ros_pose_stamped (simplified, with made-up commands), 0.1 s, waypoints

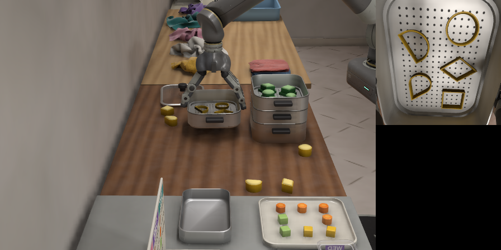R 606 -104 98, 0 1 -100, -99 17 0, 152, tips 0 -96 173, 30 96 175, 0 95 175, -30 96 175. Base. Camera 972 1703 788, -14 -91 -39, -99 16 -2
pose: {position: {x: 0.6058, y: -0.1035, z: 0.0980}, orientation: {x: -0.643, y: 0.766, z: 0.001, w: 0.003}}
gripper: {position: 0.1523}
thumb: {thumb_x: 0.0000, thumb_y: -0.0963, thumb_z: 0.1734}
index: {index_x: 0.0303, index_y: 0.0957, index_z: 0.1749}
middle: {middle_x: 0.0000, middle_y: 0.0955, middle_z: 0.1748}
ring: {ring_x: -0.0303, ring_y: 0.0956, ring_z: 0.1749}
base: {forward: 0.0000, left: 0.0000, turn_left: 0.000}

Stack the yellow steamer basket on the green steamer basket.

pose: {position: {x: 0.6060, y: -0.1045, z: 0.1399}, orientation: {x: -0.644, y: 0.765, z: 0.000, w: -0.002}}
thumb: {thumb_x: 0.0000, thumb_y: -0.0742, thumb_z: 0.1815}
index: {index_x: 0.0303, index_y: 0.0839, index_z: 0.1796}
middle: {middle_x: 0.0000, middle_y: 0.0838, middle_z: 0.1797}
ring: {ring_x: -0.0303, ring_y: 0.0838, ring_z: 0.1797}
